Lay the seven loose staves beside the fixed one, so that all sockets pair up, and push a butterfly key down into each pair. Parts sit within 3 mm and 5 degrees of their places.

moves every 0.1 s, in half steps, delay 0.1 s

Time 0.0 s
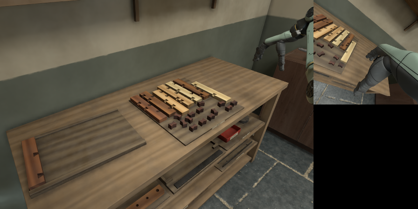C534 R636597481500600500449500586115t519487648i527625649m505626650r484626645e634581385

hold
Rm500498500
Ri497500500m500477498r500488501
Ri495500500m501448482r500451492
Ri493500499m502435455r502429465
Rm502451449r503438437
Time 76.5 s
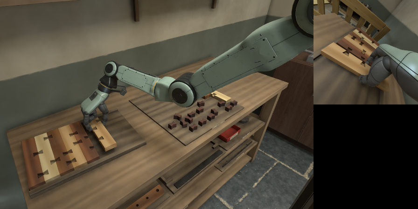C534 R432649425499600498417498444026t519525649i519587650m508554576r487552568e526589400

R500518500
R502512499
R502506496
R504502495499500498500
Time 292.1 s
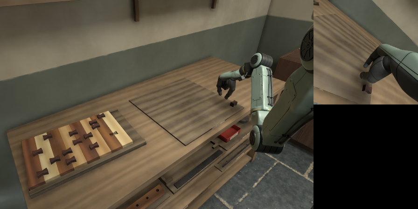C534 R593642482497600504442495582008t519536649i521575650m508552590r487549579e601632385

R572514516499500498500
R532524507
R511524503
R505518501
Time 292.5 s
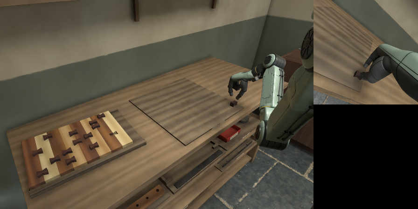C534 R607645485497600504442495582008t519536649i521575650m508552590r487549579e607630389

R504512500
R503508501
R500504500
hold
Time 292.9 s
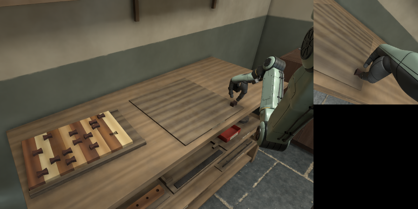C534 R608648485497600504442495582008t519536649i521575650m508552590r487549579e607630388

hold
hold
R502512499
R502526496
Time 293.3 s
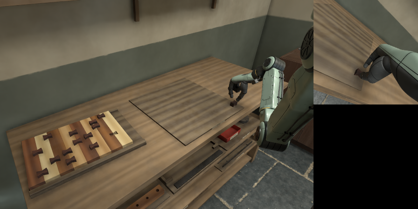C534 R608648485497600504442495582008t519536649i521575650m508552590r487549579e607630388

R502528496
R501524497
R500516500
R500510500t500503500i500499500
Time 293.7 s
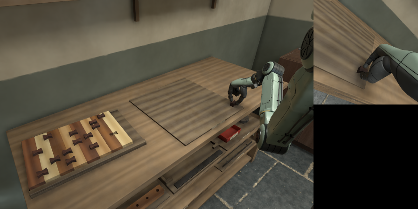C534 R608654484497600504442495582008t519536649i521575650m508552590r487549579e606631385

Rt500506499i500496500
Ri500495500
Rt500505500i500495500
Rt500504500i501495500
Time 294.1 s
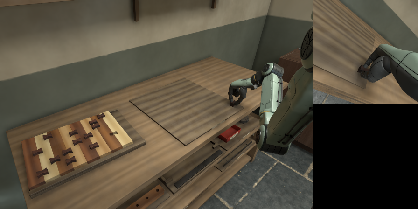C534 R608655484497600504442495582002t519541648i521572650m508552590r487549579e606631385

Rt500502499i500497499m500500499
Rt501505498i501494498m500500496r500500497
hold
R498498501t501507498i501493498m500500496r500500496
R500486500m500500496r500500497
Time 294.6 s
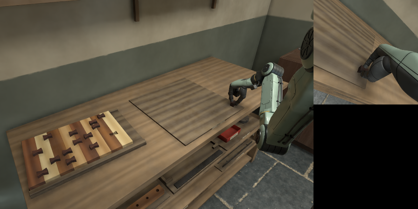C534 R608655484497600504442495582001t520542648i521570650m508552587r487549577e606631385

R500470500m500500496r500500497
R496450498m500500496r500500497
R487438494m500500496r500500497
R451450480m500500496r500501497
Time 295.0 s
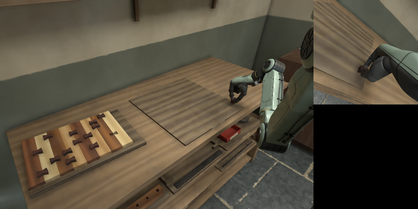C534 R608648484497600504443495582000t520542648i521570650m508553582r487549574e607631387

R411470464
R389488454500502500500
R385496451m500501499r500501498
R385500451
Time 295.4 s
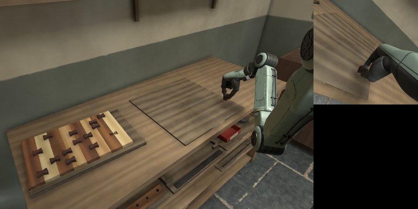C534 R591641477498600504443495582000t520542648i521570650m508553579r487550571e601633383

R386502451499502503500
R388500452
R388500452
R389500454
